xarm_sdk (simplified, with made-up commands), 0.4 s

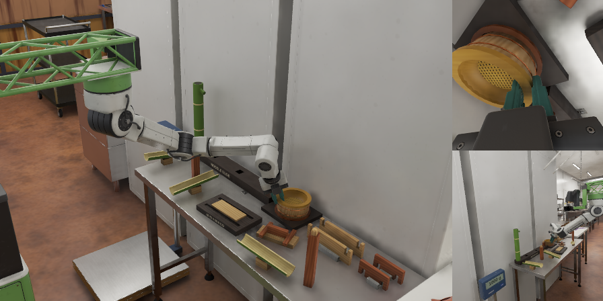R 889 -181 77, 40 9 -91, -82 47 -32, 17. Camera -197 -1295 1048, 54 72 -45, 80 -60 1
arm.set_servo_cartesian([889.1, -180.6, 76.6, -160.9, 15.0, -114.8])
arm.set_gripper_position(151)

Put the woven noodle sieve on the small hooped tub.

arm.set_servo_cartesian([889.0, -180.6, 75.9, -160.8, 15.0, -114.8])
arm.set_gripper_position(305)
